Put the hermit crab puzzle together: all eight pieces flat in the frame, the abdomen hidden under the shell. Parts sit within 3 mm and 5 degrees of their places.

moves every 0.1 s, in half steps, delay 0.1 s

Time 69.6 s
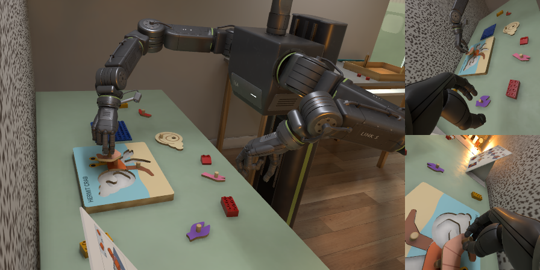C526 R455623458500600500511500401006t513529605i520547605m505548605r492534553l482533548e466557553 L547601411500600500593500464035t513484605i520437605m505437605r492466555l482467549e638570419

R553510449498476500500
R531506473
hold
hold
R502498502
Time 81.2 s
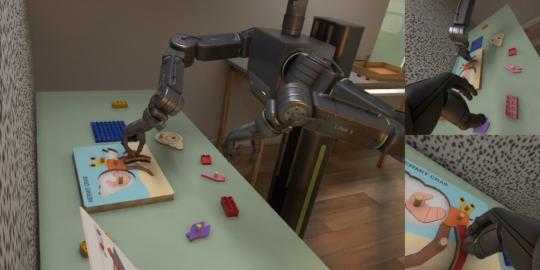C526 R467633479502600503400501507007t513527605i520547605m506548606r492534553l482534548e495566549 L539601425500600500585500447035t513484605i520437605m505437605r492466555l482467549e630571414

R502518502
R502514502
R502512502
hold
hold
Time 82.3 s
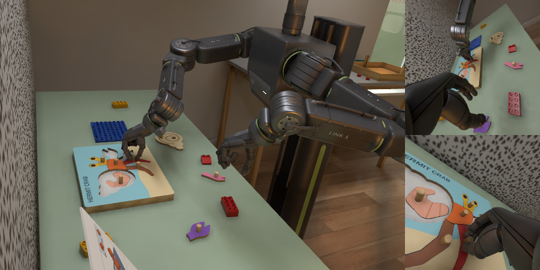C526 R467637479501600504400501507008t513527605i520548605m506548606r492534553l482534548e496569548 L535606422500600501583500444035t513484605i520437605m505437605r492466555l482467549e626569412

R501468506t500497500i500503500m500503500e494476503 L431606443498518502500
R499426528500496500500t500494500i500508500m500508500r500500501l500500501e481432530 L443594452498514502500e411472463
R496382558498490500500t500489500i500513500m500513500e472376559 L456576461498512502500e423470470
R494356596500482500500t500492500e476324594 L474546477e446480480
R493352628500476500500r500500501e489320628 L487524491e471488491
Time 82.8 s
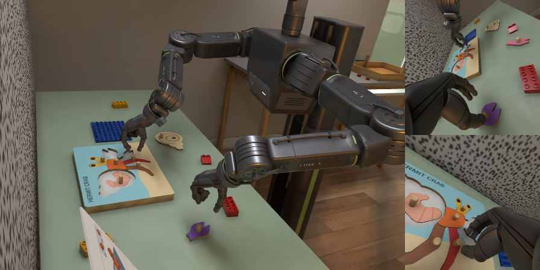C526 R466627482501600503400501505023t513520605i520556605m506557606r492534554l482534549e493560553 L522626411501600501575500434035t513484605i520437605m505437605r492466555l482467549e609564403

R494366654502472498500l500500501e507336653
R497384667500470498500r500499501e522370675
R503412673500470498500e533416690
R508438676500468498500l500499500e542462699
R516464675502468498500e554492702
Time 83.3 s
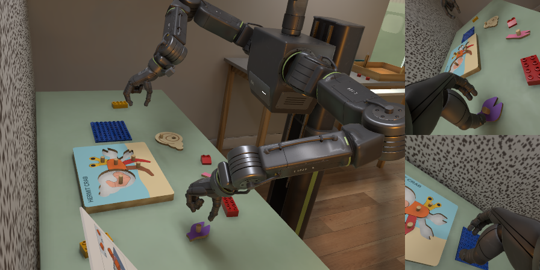C526 R465601511499600503401500486035t512515605i520563605m506563606r492534555l482534550e494529584 L520629409500600500574500433035t513484605i520437605m505437605r492466555l482467549e605562402

R522482675502466498500e569516696
R531492672502466498500
R541498669500466498500e607566690
R552500666500466498500e630598684
R560502665500466500500e654618666
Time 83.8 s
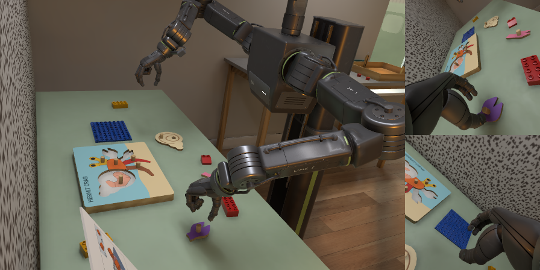C526 R469597546499600503407501463035t513515605i520563605m506563606r492533555l482533550e508532625 L520629409500600500574500433035t513484605i520437605m505437605r492466555l482467549e605562402

R568504664502466500500
R576508661502468500500
R583510653502468500500
R588510648502468498500 L502498500
R588512640502468498500
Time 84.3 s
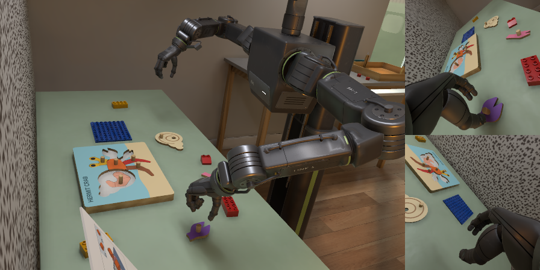C526 R482597579498600503418500443035t513515605i520563605m506563606r492533555l482533550e544558654 L520629410500600500574500433035t513484605i520437605m505437605r492466555l482467549e605562402

R585514629500470498500e670580493
R573514608500474498500e640538488
R560512586502482498500e610502489
R539506556502488500500e565490491
hold
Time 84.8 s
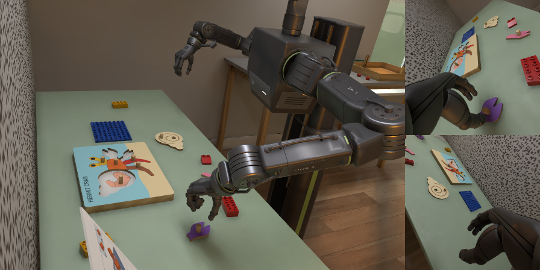C526 R498600603498600502431500428035t513515605i520563605m506563606r492533555l482533550e577574654 L520629409500600500574500433035t513484605i520437605m505437605r492466555l482467549e605562402

hold
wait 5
L502498502
hold
hold
hold
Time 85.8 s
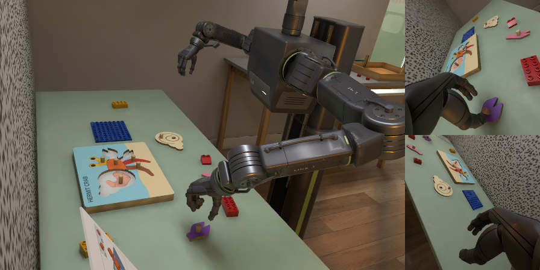C526 R500600607498600503433501426035t513515605i520563605m506563606r492533555l482533550e581573653 L520629410500600500574500433035t513484605i520437605m505437605r492466555l482467549e605562402

L498522500t500494500i500505500m500505500l501501501
L494542497
L492554497t500494500i500505500m500505500
L494552497t500495500i500505500m500505500
L498542500t499496500i500505500m500505500
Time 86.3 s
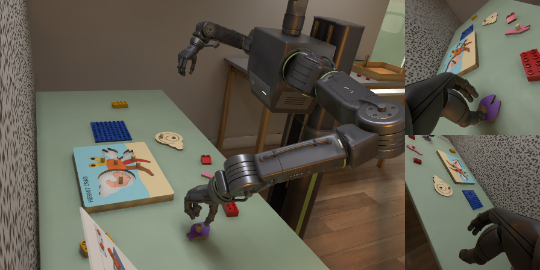C526 R500600607498600503433501426035t513515605i520563605m506563606r492533555l482533550e581573653 L519635409500600500574500433023t513478605i520442605m505442605r492466556l482468550e602562401

L502530500t499496500i500505500m500505500
L502516500t500496500i500506500m500506500
Lt500495500i500506500m500506500
Lt500495500i500505500
Lt500498499i500502499m500502499
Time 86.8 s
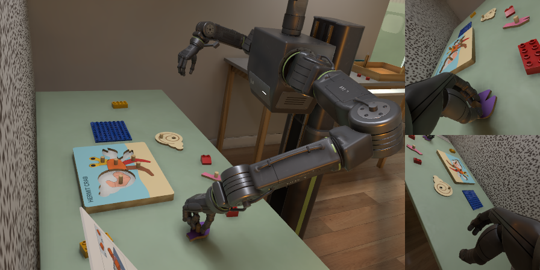C526 R500600607498600503433501426035t513515605i520563605m506563606r492533555l482533550e581573653 L519640409500600500574500433009t513472605i520451606m505451606r492466556l482468550e598561401

L502494500t500498499r500500499l500500499
L502486500502500500500r500500498
R502500500 L502472500504500500500l500500498
L498458504504498500500l500499499
L482442520504490498500
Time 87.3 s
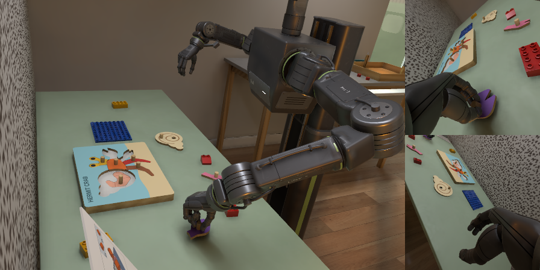C526 R500600607498600503433501426035t513515605i520563605m506563606r492533555l482533550e581573653 L519638409500600502574501433008t513472604i520451605m505451605r492466554l482467549e599561401

L464432541502480498500
L439434566502468500500
L421444588500456500500
L405460605500448500500
L396474616502442502500
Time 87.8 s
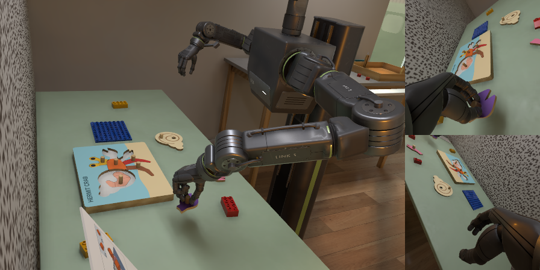C526 R500600607498600503433501426035t513515605i520563605m506563606r492533555l482533550e581573653 L509626420501600502586500449008t513472604i520451605m505451605r492466554l482467548e599560401

L391484622502440504500
Re500500500 L389490625502440504500e357490508
L387494625502440504500e339496520
L387496625502438504500
L387498625502438504500
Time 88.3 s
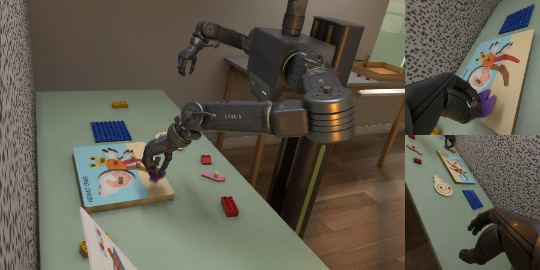C526 R500600607498600503433501426035t513515605i520563605m506563606r492533555l482533550e581573653 L486623444500600502599500488008t513472604i520451605m505451605r492466554l482467549e573557401

L387502625502438504500
L389506625502438504500e327512601
L391508624500438504500e332508626
L396510618500440502500e349508640
L405512609498444502500e373498644
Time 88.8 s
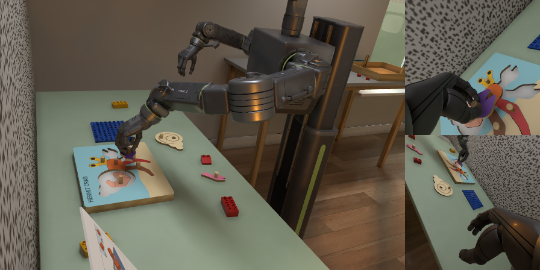C526 R500600607498600503433501426035t513515605i520563605m506563606r492533555l482533550e581573653 L463624470498600503595501530008t513472604i520451605m505451605r492466554l482467549e538559417

L420514590500454502500e400492635
L439512570500464502500e426484615
L462508542500478502500
hold
hold
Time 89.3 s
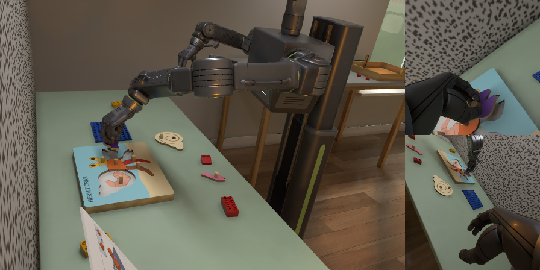C526 R500601607498600503433501426035t513515605i520563605m506563606r492533555l482533550e582573653 L449627486497600502584502555008t513472604i520451605m505451605r492466554l482467549e518558442

hold
hold
hold
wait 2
L504498496
hold
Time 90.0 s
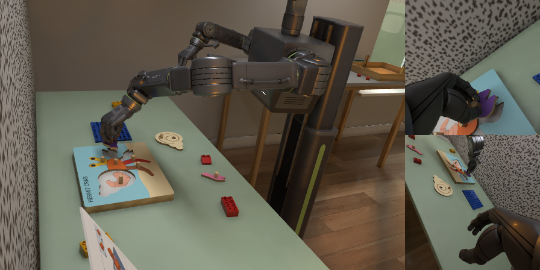C526 R500600607498600503433501426035t513515605i520563605m506563606r492533555l482533550e582573653 L448627486496600502583502556008t513472604i520451605m505451605r492466554l482467549e517557444

hold
hold
hold
L500512498500504496500
L500524498503506494500
L500534498503506494500
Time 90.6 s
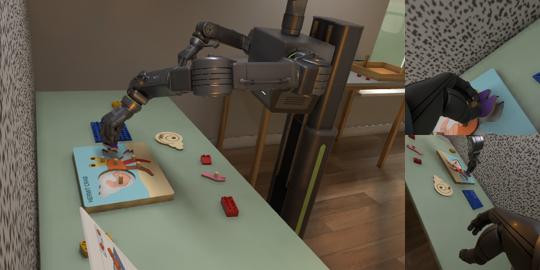C526 R500600607498600503433501426035t513515605i520563605m506563606r492533555l482533550e581573653 L448628486497600502584501555008t513472604i520451605m505451605r492466554l482467549e517558444

L500534500
L502530500
L502524500
L502520498
L502518498
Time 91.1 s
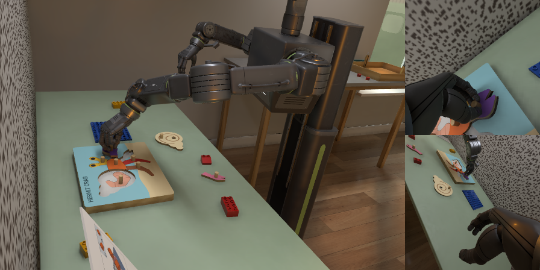C526 R500600607498600503433501426035t513515605i520563605m506563606r492533555l482533550e581573653 L448634486500600503585499553008t513472604i520451605m505451605r492466554l482467549e517562445

L502514498
L502510498
L502506498
hold
hold
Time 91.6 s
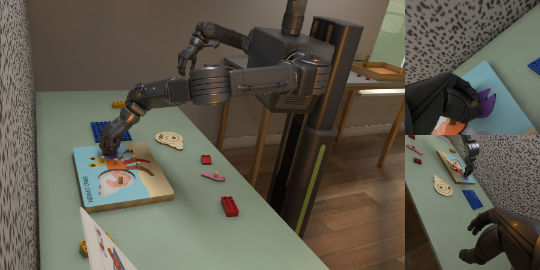C526 R500600607498600503433501426035t513515605i520563605m506563606r492533555l482533550e582573653 L448637486500600503585499553008t513472604i520451605m505451605r492466554l482467549e517564445

hold
Lt500499500
L502498498t500501500m500500501
L502496498i500499500m500499500
L502494498t500502500i500498500m500498500
L502484498t500502500i500497500m500497499
L504474502500502500500t500503500i500496500m500496500e500478498
L516460518500508500500t500508500i500491500m500491500r500500501l500500501
L532452537500514500500t500510500i500489500m500489500
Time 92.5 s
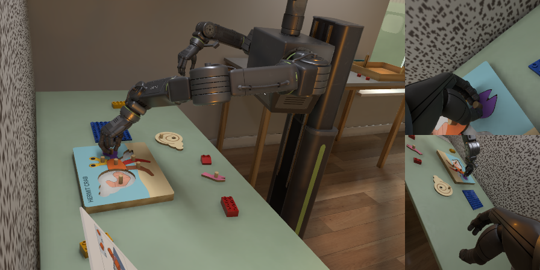C526 R500600607498600503433501426035t513515605i520563605m506563606r492533555l482533550e582573653 L448635486500600503585499553014t512474604i520449605m505448605r492466554l482467549e517562445

L552454564500524500500m500491500r500500501
L568462585498530500500r500500501e497468508
L580474603498538500500l500501501e489456527
L589484612498542500500e484462541
L593494616498542500500e483472545
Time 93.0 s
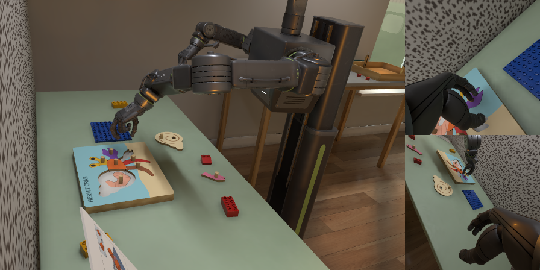C526 R500600607498600503433501426035t513515605i520563605m506563606r492533555l482533550e582572653 L458627499500600502592500538034t512484604i520438605m505437605r492466555l482467550e517555445

L595500616498542500500e483486549
L591508612498542498500
L584510603498540498500i500499500
L572512586498532500500
L556512566500524500500
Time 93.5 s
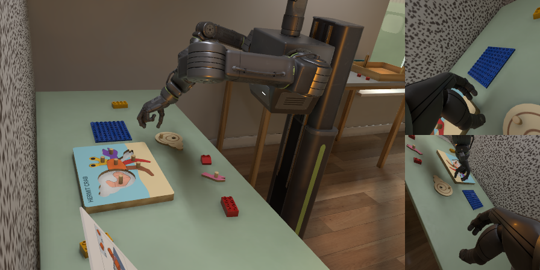C526 R500600607498600503433501426035t513515605i520563605m506563606r492533555l482533550e581573653 L477627522500600500600500509035t512484604i520437605m505437605r492466555l482468550e513552455

L536510540500516500500
hold
hold
hold
L502498500
